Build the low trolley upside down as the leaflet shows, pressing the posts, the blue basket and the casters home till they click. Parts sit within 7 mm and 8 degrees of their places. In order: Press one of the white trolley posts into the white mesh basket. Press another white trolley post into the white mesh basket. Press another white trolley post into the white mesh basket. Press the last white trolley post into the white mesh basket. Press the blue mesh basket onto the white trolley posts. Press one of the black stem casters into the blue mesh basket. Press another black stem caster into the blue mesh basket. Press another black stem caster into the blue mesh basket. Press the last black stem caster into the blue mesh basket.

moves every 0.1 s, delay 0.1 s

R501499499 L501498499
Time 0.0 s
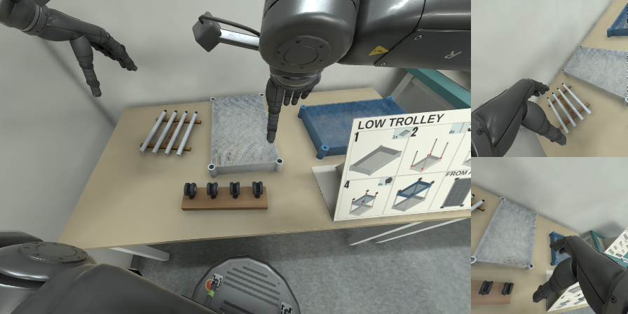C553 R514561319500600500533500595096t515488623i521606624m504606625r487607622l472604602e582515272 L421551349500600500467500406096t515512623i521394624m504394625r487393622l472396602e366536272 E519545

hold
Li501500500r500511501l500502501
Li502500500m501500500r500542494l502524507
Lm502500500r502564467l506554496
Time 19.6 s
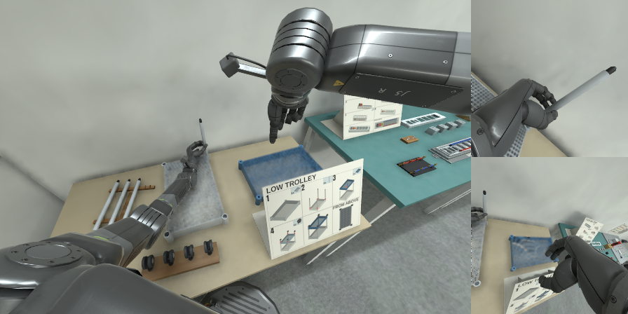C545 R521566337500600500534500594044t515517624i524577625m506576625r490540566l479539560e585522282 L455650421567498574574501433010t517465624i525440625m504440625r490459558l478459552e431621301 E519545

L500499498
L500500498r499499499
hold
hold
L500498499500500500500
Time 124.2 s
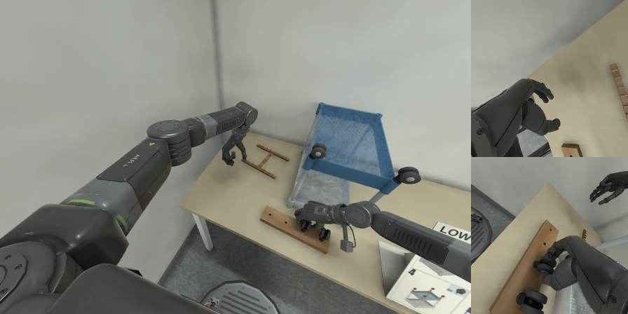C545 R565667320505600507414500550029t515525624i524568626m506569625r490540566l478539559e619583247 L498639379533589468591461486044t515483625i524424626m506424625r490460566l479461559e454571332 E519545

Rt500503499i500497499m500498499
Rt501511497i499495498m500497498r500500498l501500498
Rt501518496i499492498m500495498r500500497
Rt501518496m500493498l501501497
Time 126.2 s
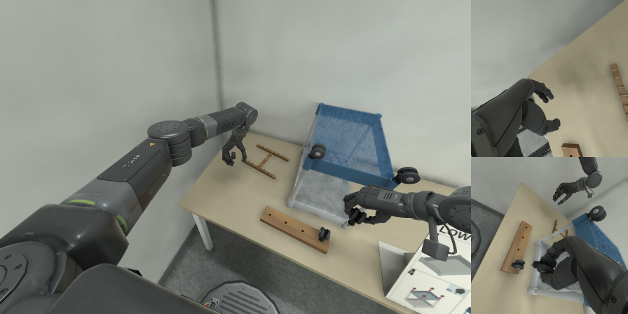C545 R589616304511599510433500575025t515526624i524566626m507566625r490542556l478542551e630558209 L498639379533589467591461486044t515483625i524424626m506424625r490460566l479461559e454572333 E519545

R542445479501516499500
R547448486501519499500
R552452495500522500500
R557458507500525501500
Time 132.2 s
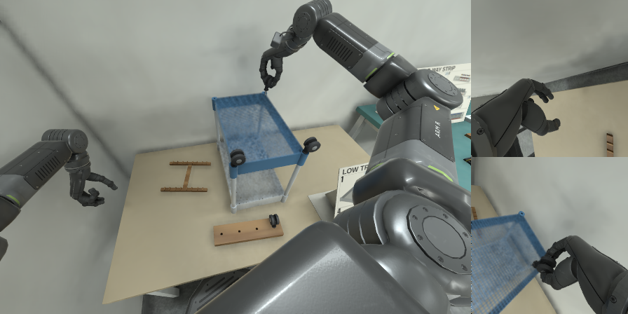C549 R529572407508599507439499580025t515526624i524566626m507566625r490543556l478542551e589548329 L381638327546589505568461562044t515483625i524424626m506424625r490460566l479461559e390571263 E468548

R502499516500508499500
R504501532500514499500
R505501546501520498500
R506504553501523498500
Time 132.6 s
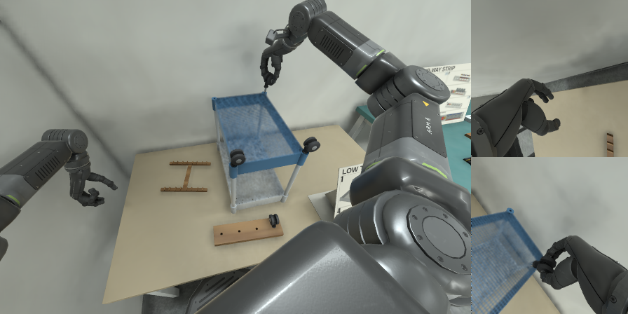C549 R530573416509599506450500587025t515526624i524566626m507566625r490543556l478542551e585547332 L381638327546589505568461562044t515483625i524424626m506424625r490460566l479461559e390571263 E468548

R506507552501523498500
R506512541501519498500
R504517523501512498500
R502516508
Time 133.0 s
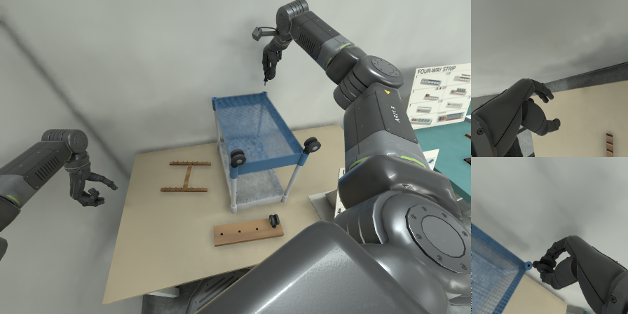C549 R533577434513599502476501597025t515526624i524566626m507566625r490543556l478542551e568545340 L381638327546589505568461562044t515483625i524424626m506424625r490460566l479461559e390571263 E468548

R501511500
R501504499
R499501499501500500500
R499500499
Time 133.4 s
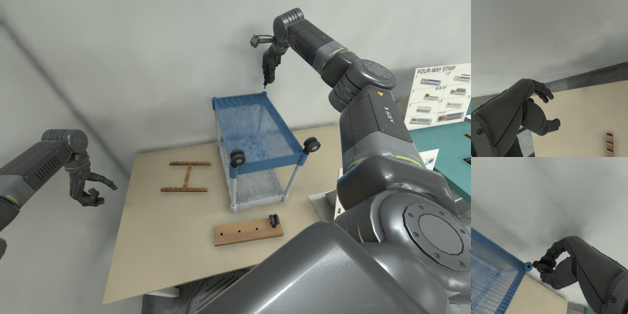C549 R534581436514599503478500598025t515526624i524566626m507566625r490543556l478542551e566547341 L381638327546589505568461562044t515483625i524424626m506424625r490460566l479461559e390571263 E468548

hold
hold
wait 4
R500497497
hold
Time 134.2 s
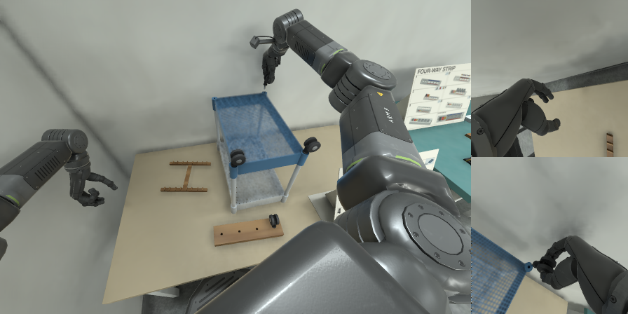C549 R534582436514599503478500598025t515526624i524566626m507566625r490543556l478542551e566548341 L381638327546589505568461562044t515483625i524424626m506424625r490460566l479461559e390571263 E468548

hold
hold
R500505499499500500500
R501511499498500500500
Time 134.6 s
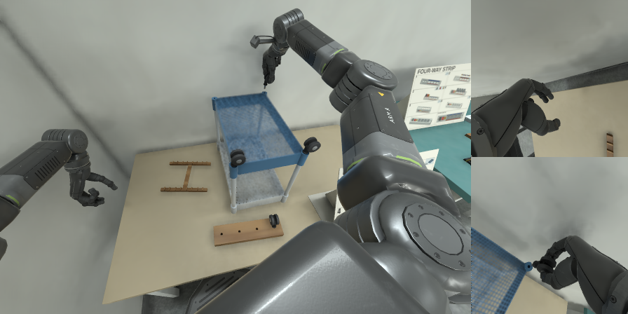C549 R534582436514599503478500598025t515526624i524566626m507566625r490543556l478542551e566548341 L381638327546589505568461562044t515483625i524424626m506424625r490460566l479461559e390571263 E468548

R501512499
R500508499
R500505498
R500505498
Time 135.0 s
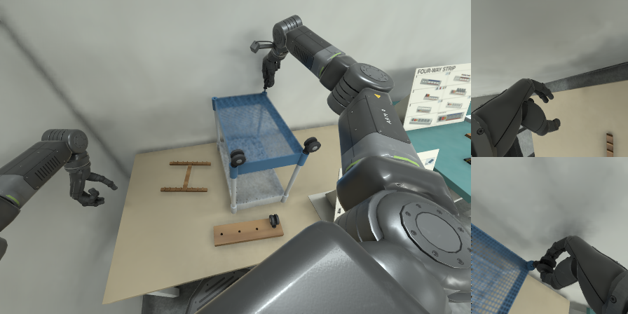C549 R534586436514599501478502597025t515526624i524566626m507566625r490543556l478542551e566549341 L381638327546589505568461562044t515483625i524424626m506424625r490460566l479461559e390571263 E468548

hold
hold
hold
R499505498t502521493i499490497m499490496e500499500
R499512498t503532488i498484495m499485494
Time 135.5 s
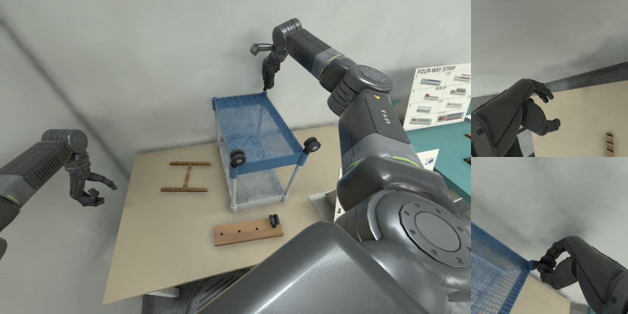C549 R534588436513599501478502597025t515526624i524566626m507566625r490543556l478542551e566550341 L381638327546589505568461562044t515483625i524424626m506424625r490460566l479461559e390571263 E468548

R500515498t504535485i498482494m499483493
R500513498t504536484i498480493m499482492
R500513498
R500515499t504535485m499481492
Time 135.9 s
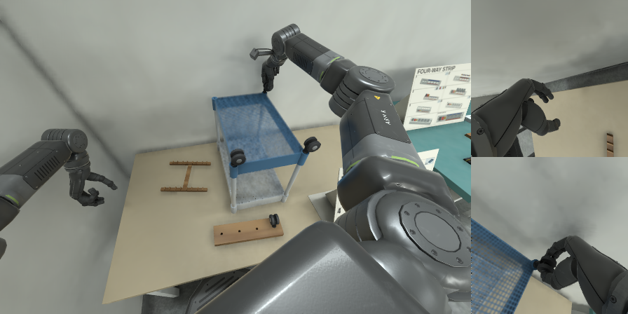C548 R534591436513599503478500598023t515528624i524566625m506566625r490543556l478542551e567551341 L381638327546589505568461562044t515483625i524424626m506424625r490460566l479461559e390570264 E468548

hold
R500512498
R501506498
R501500498
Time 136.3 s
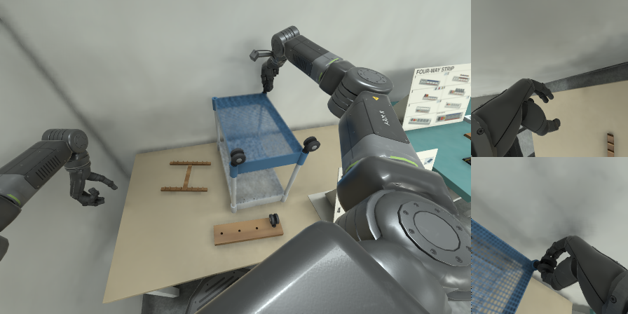C548 R534591437513599503478500598023t514527624i524566625m505566625r490543556l478542551e567551342 L381638328546589505568461562044t515483625i524424626m506424625r490460566l479461559e390571265 E468548

R501498498
hold
hold
Rt502528491i497485496m500486495
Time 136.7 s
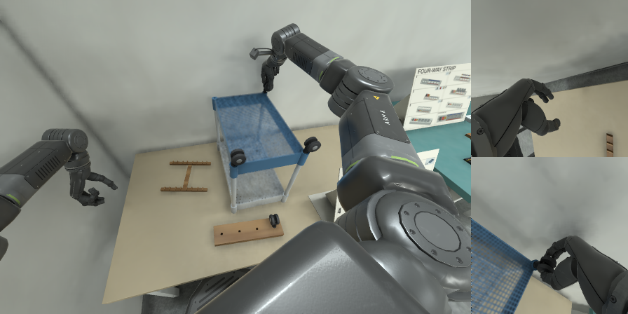C549 R534591436513599502478501597024t515527624i525566625m506566625r490543556l478542551e567550341 L381638327546589505568461562044t515483625i524424626m506424625r490460566l479461559e390570263 E468548

Rt501510498i499495499m500495499
Rt500499500i500501500m499500500
R500500498t500499500m499501500
Rt500498499i500501499m500501499
